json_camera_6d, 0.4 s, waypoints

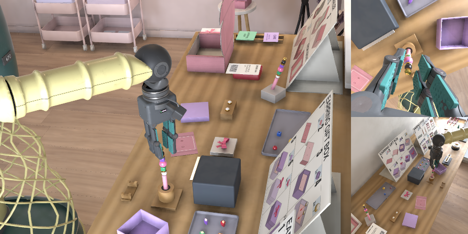R -32 72 1297, 8 84 54, -86 34 -39, 26. Camera 945, -8 -84 -54
{"arm": {"position": [-0.032, 0.072, 1.297], "rotation": [0.509, 0.428, -0.747, -0.857, 0.337, -0.390], "gripper": 0.026}}

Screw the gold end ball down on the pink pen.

{"arm": {"position": [-0.028, 0.068, 1.302], "rotation": [0.963, 0.073, -0.259, -0.256, 0.539, -0.802], "gripper": 0.026}}
